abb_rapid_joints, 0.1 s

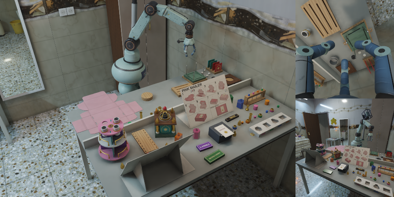R joints 3 21 91 0 64 -76, 506 -27 302, -1 0 -100, 29 96 -1, 49, tips 0 -32 147, 28 16 147, -28 16 146. Torso joints 308. Base. Camera 742 -2153 1271, -23 80 -56, 97 26 -4
MoveAbsJ [3.0,20.6,91.2,0.0,63.5,-76.4], vmax, fine, tool0;
g_MoveTo 48.7;
Set_thumb [0.0,-32.5,146.7];
Set_index [27.9,16.0,146.8];
Set_middle [-28.1,16.1,146.3];
Set_torso [308.2];
Set_base [0.0,0.0,0.0];

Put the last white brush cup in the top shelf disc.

MoveAbsJ [6.0,23.8,90.0,0.3,61.5,-77.1], vmax, fine, tool0;
g_MoveTo 48.5;
Set_thumb [0.0,-32.5,146.6];
Set_index [27.9,16.2,146.8];
Set_middle [-28.3,16.1,146.3];
